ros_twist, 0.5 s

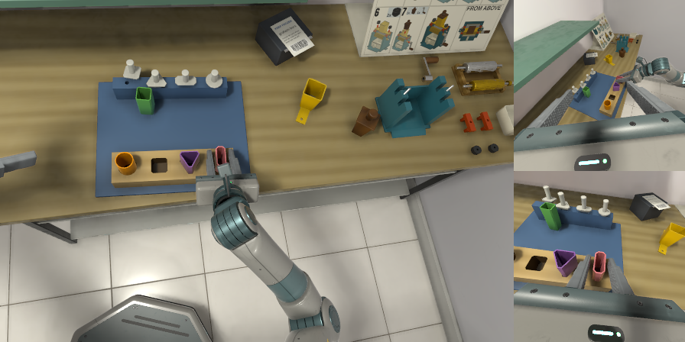R 645 -80 920, 73 25 -63, 32 -95 -1, 41. L 491 230 1219, 64 -57 -51, -65 -76 4, 128. Base. Camera 318 -108 1773, 34 -7 -94, 22 -96 16

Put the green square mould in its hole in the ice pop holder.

right_twist: {linear: {x: 0.005, y: 0.040, z: 0.194}, angular: {x: 0.00, y: 0.00, z: -0.04}}
right_gripper: {position: 0.044}
left_twist: {linear: {x: 0.000, y: 0.000, z: 0.000}, angular: {x: 0.00, y: 0.00, z: 0.00}}
left_gripper: {position: 0.128}
cmd_vel: {linear: {x: 0.000, y: 0.000}, angular: {z: 0.000}}
